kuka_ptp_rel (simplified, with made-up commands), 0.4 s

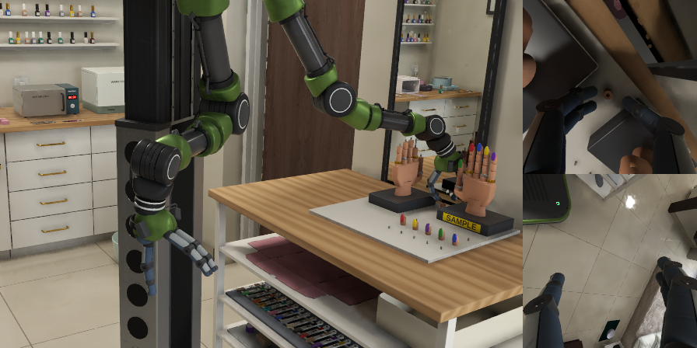R joints 86 -36 125 -10 -90 -86, 142 -371 102, 50 0 -87, 87 0 50, 126, tips 0 -75 146, 12 74 147, -12 74 147. L joints 42 25 55 20 -41 137, 535 625 59, -1 16 -99, 98 22 3, 35, tips 0 26 145, 12 -25 147, -12 -26 146. Torso joints 776. Base. Camera 708 -1375 637, -36 89 -27, 92 38 4

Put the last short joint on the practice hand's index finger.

R: PTP_REL {A1 0.06, A2 0.03, A3 -0.03, A4 0.01, A5 -0.01, A6 -0.06}
L: PTP_REL {A1 0.18, A2 1.77, A3 -5.73, A4 2.48, A5 3.21, A6 -2.72}
L: GRIP(22.4)
L: SET_thumb({thumb_x 0.0, thumb_y -4.5, thumb_z 0.0})
L: SET_index({index_x 0.0, index_y 5.7, index_z 0.0})
L: SET_middle({middle_x 0.0, middle_y 4.4, middle_z 0.0})
